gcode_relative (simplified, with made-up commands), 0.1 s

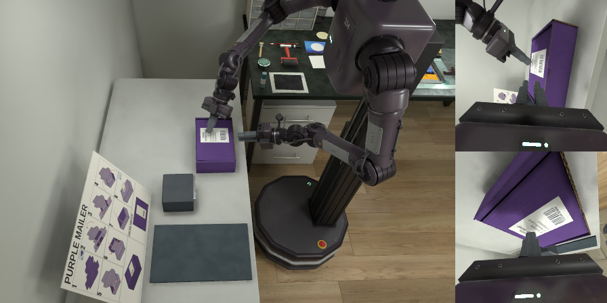R 518 -27 99, 32 48 -82, -83 56 0, 0. L 394 24 117, 95 -18 -26, -27 0 -96, 12. Base. Camera 538 900 1157, -7 -61 -79, -100 4 5

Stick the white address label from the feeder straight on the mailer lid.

T1 G91 G1 X-4.9 Y-0.4 Z-6.0
T2 G91 G1 X0.2 Y22.2 Z4.6 A-0.1 B0.6 C0.0 S12.1
